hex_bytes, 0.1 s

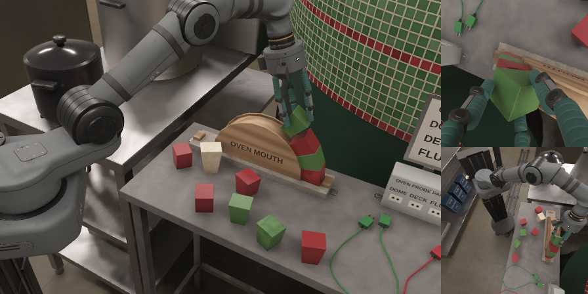R 225 602 912, 29 94 -18, -84 16 -52, 57. Base. Camera 819, 2 62 79, 100 -3 0

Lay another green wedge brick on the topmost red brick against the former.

7EF801818800800800A33800800800
